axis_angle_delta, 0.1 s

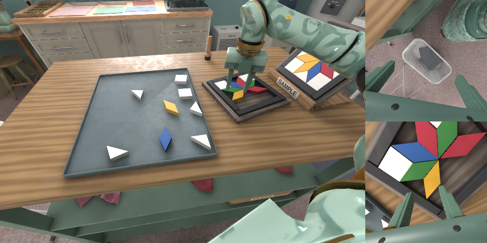R 463 -408 997, 0 -1 -100, -68 -73 1, 47. L 300 317 1082, 1 0 -100, -97 -26 -1, 110. Base. Head -28 48. Camera 160 -37 1310, 59 -31 -74, -47 -88 0

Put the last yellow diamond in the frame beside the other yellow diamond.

right position: 1.1 4.2 0.6; rotation: 0.00 0.00 1.00 14.5
left position: 0.0 0.0 0.0
base: 0.0 0.0 0.0
